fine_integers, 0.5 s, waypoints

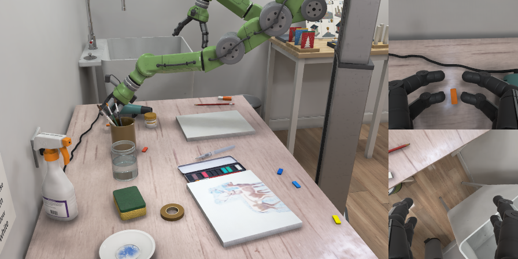R 559 -171 244, 31 10 -95, 95 -8 31, 126, tips 18 -74 147, 18 74 147, -18 74 147, -18 -74 147. L 752 320 46, 63 25 -73, 37 -93 0, 24, tips 18 20 131, 18 -20 131, -18 -20 131, -18 20 131. Base. Camera 66 1479 592, 25 -87 -42, -96 -28 0
55906,-17133,24365,21597,20301,4490,12610,1842,-7383,14668,1842,7366,14673,-1842,7366,14673,-1842,-7364,14674,75211,31977,4558,-27502,-5272,-10816,2394,1842,1976,13077,1842,-2017,13088,-1842,-1977,13075,-1842,1971,13099,0,0,0

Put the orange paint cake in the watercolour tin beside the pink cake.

55886,-17139,24362,21593,20299,4490,12610,1842,-7381,14668,1842,7362,14674,-1842,7362,14674,-1842,-7362,14674,75370,31744,1592,-27615,-5068,-10853,2404,1842,1988,13080,1842,-2025,13080,-1842,-1956,13067,-1842,2050,13091,5,-16,-2
